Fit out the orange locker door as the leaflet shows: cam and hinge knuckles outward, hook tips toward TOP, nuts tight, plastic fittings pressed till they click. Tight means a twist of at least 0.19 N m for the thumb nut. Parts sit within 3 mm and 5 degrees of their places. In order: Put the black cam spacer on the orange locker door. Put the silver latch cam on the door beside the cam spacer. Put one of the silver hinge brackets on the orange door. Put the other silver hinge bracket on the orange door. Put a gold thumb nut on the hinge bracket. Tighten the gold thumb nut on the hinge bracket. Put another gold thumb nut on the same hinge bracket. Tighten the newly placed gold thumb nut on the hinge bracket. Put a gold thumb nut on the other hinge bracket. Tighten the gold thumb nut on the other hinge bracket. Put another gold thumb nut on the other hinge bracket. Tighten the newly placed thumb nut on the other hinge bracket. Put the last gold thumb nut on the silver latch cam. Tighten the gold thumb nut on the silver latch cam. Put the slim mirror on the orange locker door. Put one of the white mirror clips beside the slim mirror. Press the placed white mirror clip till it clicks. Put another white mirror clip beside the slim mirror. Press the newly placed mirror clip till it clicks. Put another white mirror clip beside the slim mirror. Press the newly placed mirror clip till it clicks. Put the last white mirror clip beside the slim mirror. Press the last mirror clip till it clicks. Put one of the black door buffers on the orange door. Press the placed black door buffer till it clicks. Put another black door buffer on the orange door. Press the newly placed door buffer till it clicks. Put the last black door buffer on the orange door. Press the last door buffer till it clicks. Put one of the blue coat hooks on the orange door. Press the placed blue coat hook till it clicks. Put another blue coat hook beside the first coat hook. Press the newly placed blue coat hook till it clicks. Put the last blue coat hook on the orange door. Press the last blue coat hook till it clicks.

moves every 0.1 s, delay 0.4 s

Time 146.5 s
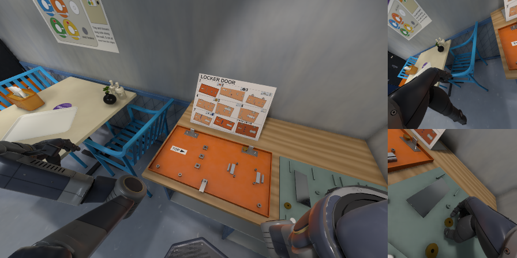C547 R638664294500600500521500598019t515523625i515571625m506543574r490540566l478539559e565637263 L396615314499600500519500402096t515512623i521394624m504394625r487393622l472396602e453615285

R500501500t500505500i500495500
Rt500505500
Rt500506500i500495500
Ri500495500
Rt500502499i500498499
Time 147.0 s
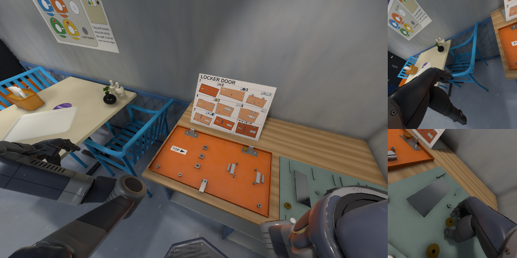C547 R638665294500600500521500598018t515524625i515570625m506543574r490540566l478539559e565637263 L396615314499600500519500402096t515512623i521394624m504394625r487393622l472396602e453615285

Rt500507498i501493498m500500498r500501498l501500499
Rt501512496i502488496m500500497r500500497l501500497
R499499499t501514496i502487496m500500497r500500497
R499494499t502514496m500500497r500500497l501500497
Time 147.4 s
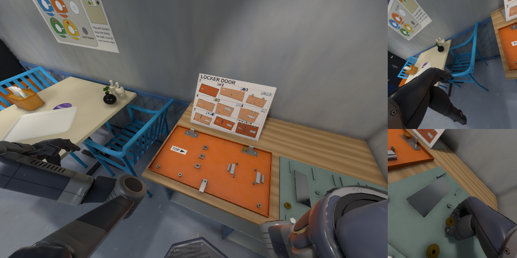C547 R638665294500600500521500598011t515529625i515566626m506543574r490540566l478539559e565637263 L396615314499600500519500402096t515512623i521394624m504394625r487393622l472396602e453615285

R498488501i501487496m500500497r500500497
R492483509m500500497r500500497l501501498
R483480518m500500497r500500497l500500498
R474477530
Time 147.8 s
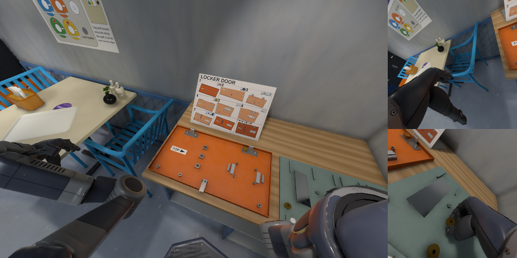C547 R638665294500600500521500598008t515531624i516564625m506543571r490540563l479539557e565637263 L396615314499600500519500402096t515512623i521394624m504394625r487393622l472396602e453615285

R466476539m500500497r500500497l500500498
R460483546500499500500
R456491551500498500500m500500497r499501498
R455496553m500501498l500501499
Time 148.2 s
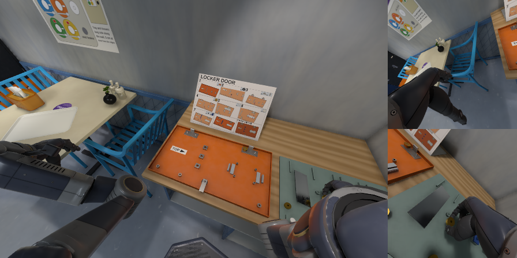C547 R633657300500600500521500598009t515530624i515564625m506544567r491540560l479539554e564637263 L396615314499600500519500402096t515512623i521394624m504394625r487393622l472396602e453615285

R455499552500499500500
R456500551501499500500
R459501548501499500500m500501499r500502499l500501499
R463504543501499500500
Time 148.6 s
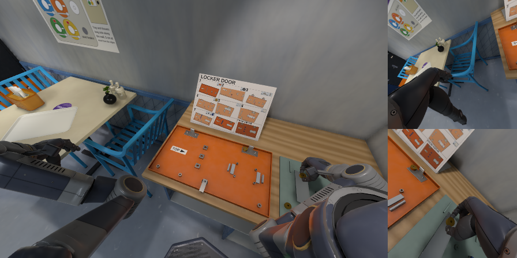C547 R613651325500600499520501598009t515531624i515564625m506544564r490540557l479540552e557638262 L396615314499600500519500402096t515512623i521394624m504394625r487393622l472396602e453615285

R467507538e502498508
R473508531
R478510525
R485513516
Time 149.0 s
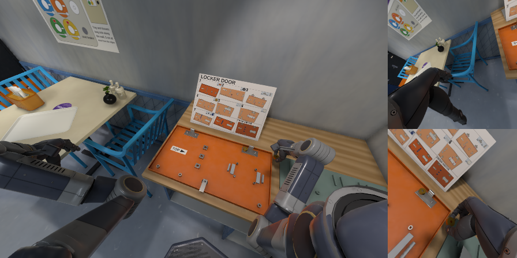C547 R596651344501600499518501598009t515531624i515564625m506545563r490542556l478541551e556638263 L396615313499600500519500402096t515512623i521394624m504394625r487393622l472396602e453615285

R493515507
R498512501
R500507500
R500504499500499500500
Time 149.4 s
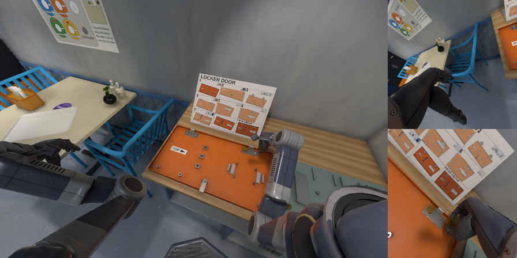C547 R585656358500600500518500598009t515531624i515564625m506545563r490542556l478541551e556637267 L396615313499600500519500402096t515512623i521394624m504394625r487393622l472396602e453615285

hold
hold
hold
hold
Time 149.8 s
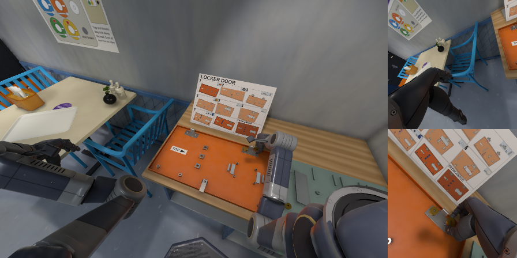C547 R584661359500600500518500598009t515531624i515564625m506545563r490542556l478541551e556638266 L396615313499600500519500402096t515512623i521394624m504394625r487393622l472396602e453615285

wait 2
R500500499
R499502499
R499503499
R500503499
R500503499
R500502498
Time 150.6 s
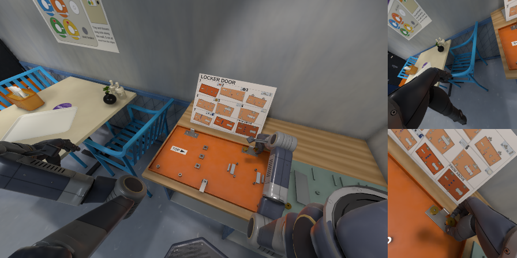C547 R584661359500600500517500599009t515531624i515564625m506545563r490542556l478541551e556638266 L396615313499600500519500402096t515512623i521394624m504394625r487393622l472396602e453615285

R500501499
hold
R500499499
hold
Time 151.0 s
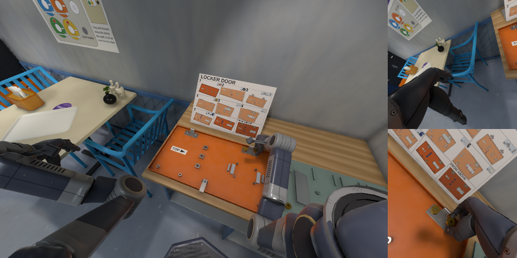C547 R584663359500600500517500599009t515531624i515564625m506545563r490542556l478541551e555638265 L396615313499600500519500402096t515512623i521394624m504394625r487393622l472396602e453615285

hold
R500501499
R500503499
R500503499
R500502499500504500500
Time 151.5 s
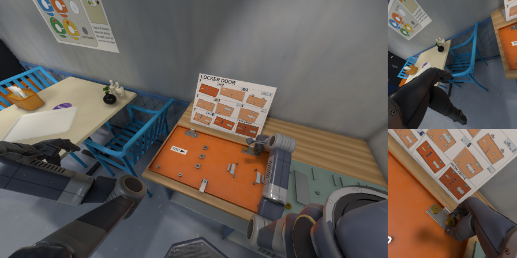C547 R584663359500600500517500599009t515531624i515564625m506545563r490542556l478541551e555638265 L396615313499600500519500402096t515512623i521394624m504394625r487393622l472396602e453615285

R499501500500523500500e490501500
R499499500500542500500e480500504
R499499499500550500500e480497512
R500500499500552500500
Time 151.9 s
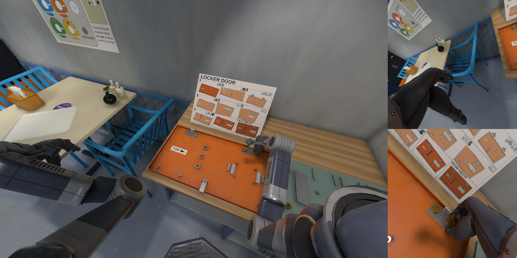C547 R584665359500600500518500598009t515531624i515564625m506545563r490542556l478541551e555638264 L396615313499600500519500402096t515512623i521394624m504394625r487393622l472396602e453615285

R500499500500553500500
R500499500500553499500
R500499499500536499500
R500499499500514499500
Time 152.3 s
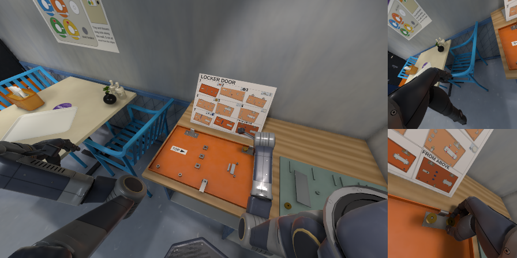C547 R584665359499600500578501562009t514531624i515564625m506545563r490542556l478541551e548637269 L396615313499600500519500402096t515512623i521394624m504394625r487393622l472396602e453615285

R500499499500503500500t504513496i502488497r500501499
hold
Rt504511497i502489497r500501500
Rt501505499i500495499r500500501
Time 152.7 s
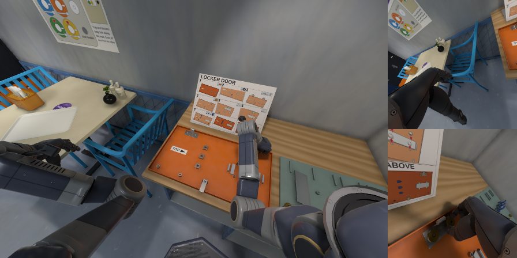C547 R584665359501600500599499514009t514531624i515564625m506545563r490542556l478541551e544633279 L396615313499600500519500402096t515512623i521394624m504394625r487393622l472396602e453615285

Rt499499500i499500500r500499500
Rt499498500i500502500
Rt500498500i500502500
hold
R500499499
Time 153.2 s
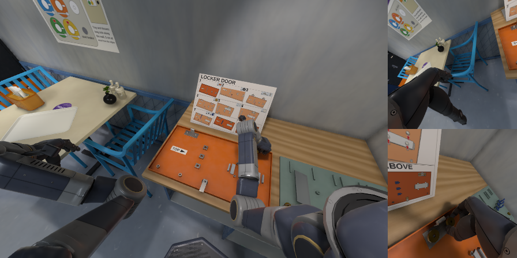C547 R584665359500600500599500514012t514529624i515566625m506545563r490542556l478541551e544633279 L396615313499600500519500402096t515512623i521394624m504394625r487393622l472396602e453615285

R500496499t500498500m500499503r500499502l500499501
R500493499m500498507r500499506l500498505
R501490499t501498500m500497505r500499506l500499504
R501487498i500501500m500500506r500499503
R501490498m500501505r500500502l501500504
Rr500500502l501499504
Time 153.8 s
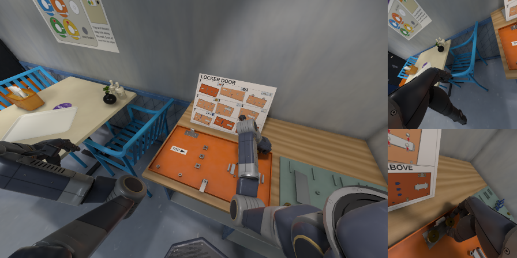C547 R584664359500600500599500514014t514527624i515567625m506544564r490541557l478541551e544633279 L396615313499600500519500402096t515512623i521394624m504394625r487393622l472396602e453615285

Rl501499504
Rm500500502r500500502
Rt500502500i500498500r500500503l500500501
R500499500500490500500t500509500i501490500
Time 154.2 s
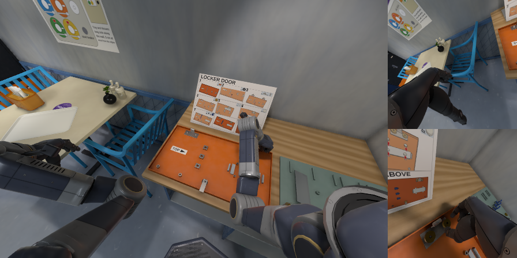C547 R584660359500600500599500514015t515526624i515568625m506543572r490541562l479540557e544633280 L396615313499600500519500402096t515512623i521394624m504394625r487393622l472396602e453615285

R500499500500478500500t500503499i500496499r500500501
R500499499500473500500t500501500i500498500
R500499499500472500500t500503500i500496500
R500499499500472500500t500502501i500497501
R500499499500472500500t500503500i500496500
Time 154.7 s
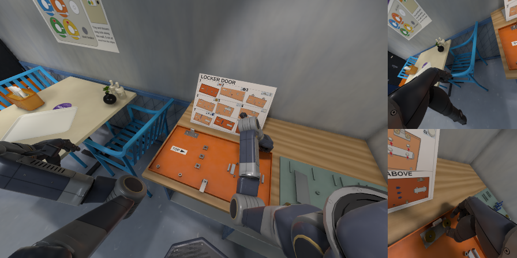C547 R584660359500600500597500525008t515531624i516563626m507543574r490541566l479539560e545634277 L396615313499600500519500402096t515512623i521394624m504394625r487393622l472396602e453615285

R500500499500472500500i500497499
R501500499501472500500t500508498i501491497m500500498r500500498l500500498
R501499499501472500500t500501500i500499500m499500500r499500500l500501500
R500499499500472500500t500504499i500496499m500500499r500500499l500500499
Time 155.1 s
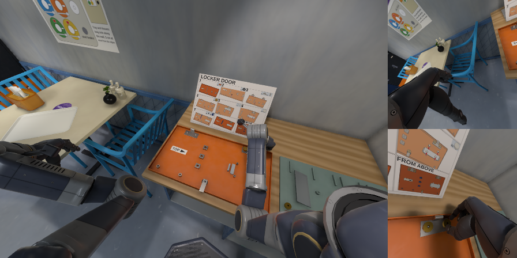C547 R584660359500600499578500563004t515533624i516560626m506544574r490540566l479539560e548637270 L396615313499600500519500402096t515512623i521394624m504394625r487393622l472396602e453615285

R500499499500472500500t501507498i501493498m500500497r500500497l500501498
R500500499500472500500t500499501i500503501m500500501r500500501l500500501
R500505499500481500500i499506502
R500511498500494500500m500500502r500500502l500500501
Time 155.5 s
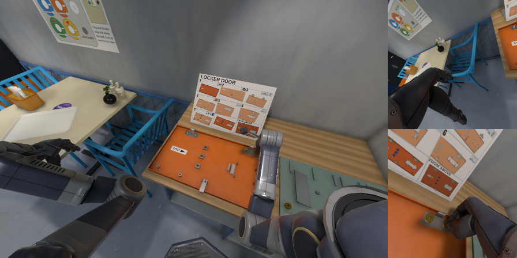C547 R584660359500600500549500587000t515537623i516554624m506544573r490540565l479539559e550637267 L396615313499600500519500402096t515512623i521394624m504394625r487393622l472396602e453615285

R500510498500515500500l501500500
R500506497499536500500e485501495
R500506497499548501500e474498504
R500506498499553501500i500502500e469494515
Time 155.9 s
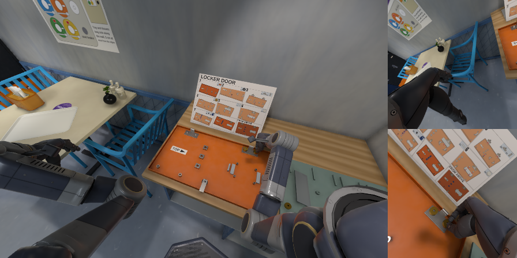C547 R584661359500600500513500599000t515536624i516557625m506544574r490540566l478539560e552637268 L396615313499600500519500402096t515512623i521394624m504394625r487393622l472396602e453615285

R500507497498556500500e471490524
R500507496498558500500
R500506496499559501500i499502501
R500506497499559501500
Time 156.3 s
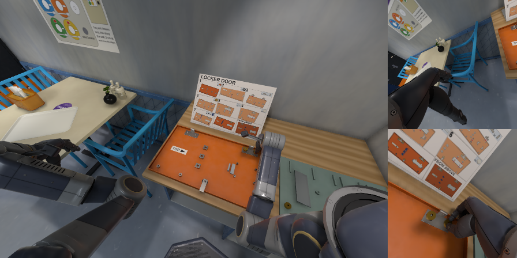C547 R584662360500600501554499584000t515536625i516557625m506544574r490540566l479539559e546637268 L396615314499600500519500402096t515512623i521394624m504394625r487393622l472396602e453615286

R500507497498559500500
R499507497498559500500
R498504498499550501500
R499499499499527501500
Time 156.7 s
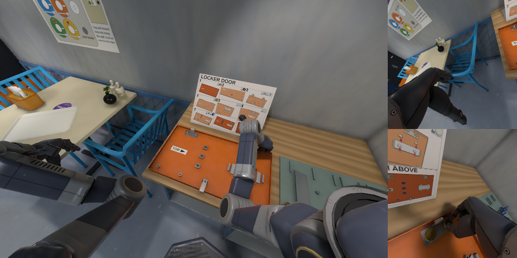C547 R584662359500600501600500503000t515536625i516558625m506544574r490540566l479539559e534627287 L396615314499600500519500402096t515512623i521394624m504394625r487393622l472396602e453615286

R499496499i499502501
R500495498
Ri500499500
Ri500498499
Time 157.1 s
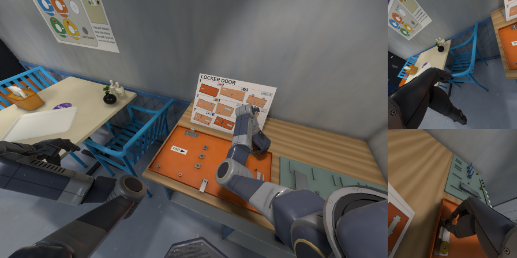C547 R584661359500600500574500433000t515536625i516558626m506544574r490540566l479539559e536613305 L396615313499600500519500402096t515512623i521394624m504394625r487393622l472396602e453615285

hold
R500500499501491500500
R500500499501469500500
R500499499500450500500
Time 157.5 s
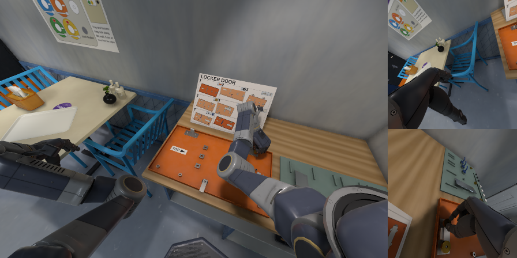C547 R584660359500600499572500431001t515536625i515560626m506544574r490540566l479539559e536613305 L396615313499600500519500402096t515512623i521394624m504394625r487393622l472396602e453615285

R500499499500443500500
R500499499500442500500
R501499499500442500500
R501500500500443500500
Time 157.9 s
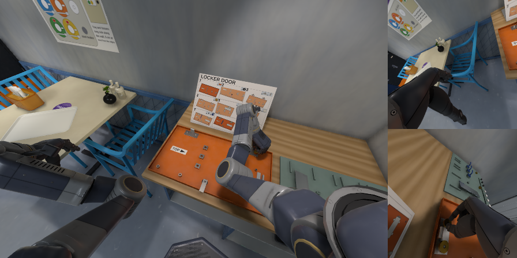C547 R584661358499600500585500448000t515536625i516558625m506544574r490540566l479539559e534618299 L396615313499600500519500402096t515512623i521394624m504394625r487393622l472396602e453615285

R500500500501445500500
R500499499501447500500
R501499499501449500500
R501500499500451501500
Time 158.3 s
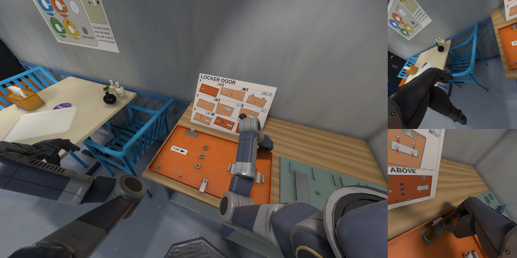C547 R584660359500600499595501533000t515536625i516558625m506544574r490540566l479539559e537632278 L396615313499600500519500402096t515512623i521394624m504394625r487393622l472396602e453615285

R501504499500467501500
R501509499501489500500
R500508498500515500500
R500505497499536501500
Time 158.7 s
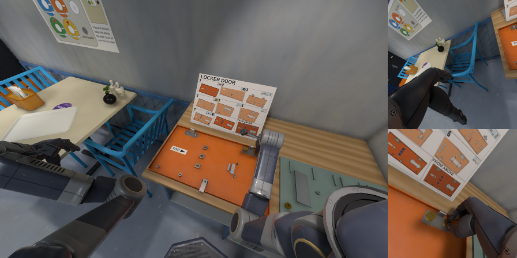C547 R584660359501600500532500595000t515536625i516558625m506544574r490540566l479539559e545636270 L396615313499600500519500402096t515512623i521394624m504394625r487393622l472396602e453615285

R501505498499548501500e477497501
R501506498499553500500t501499500e466491514
R500506497499556500500e468486523
R500506497499558501500t501499500
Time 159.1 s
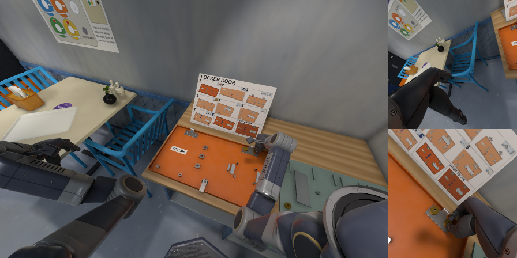C547 R584662359501600501522499597000t514536624i516558625m506544574r490540566l479539559e546637269 L396615313499600500519500402096t515512623i521394624m504394625r487393622l472396602e453615285

R500506497499559501500
R500506497498559500500
R499506497498559501500
R499506497499560501500
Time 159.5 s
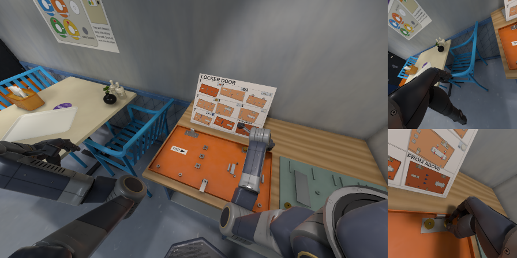C547 R584662359500600501584499555000t515536624i516558625m506544574r490540566l479539559e535633274 L396615314499600500519500402096t515512623i521394624m504394625r487393622l472396602e453615286

R499503498499550500500
R499498499499527500500
R499495499499499501500
R499495499500470501500
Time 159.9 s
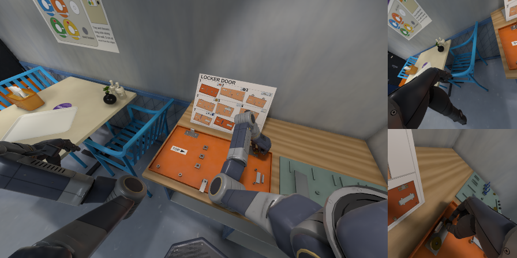C547 R584662359500600501595500470000t515536624i516558625m506544574r490540566l479539559e529621294 L396615314499600500519500402096t515512623i521394624m504394625r487393622l472396602e453615285

R500497498501450500500
R500498498500443500500e493536452
R500498499500442500500
R501499500500443500500
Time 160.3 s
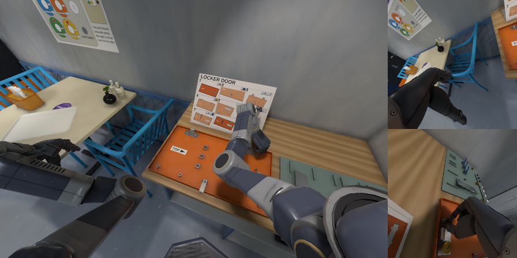C547 R584661359499600500580500440000t515535624i516558625m506544574r490540566l479539559e530615300 L396615313499600500519500402096t515512623i521394624m504394625r487393622l472396602e453615285

R501499500500444500500
R501499499500445500500
R501499499501447500500
R501500499501449500500e523507492
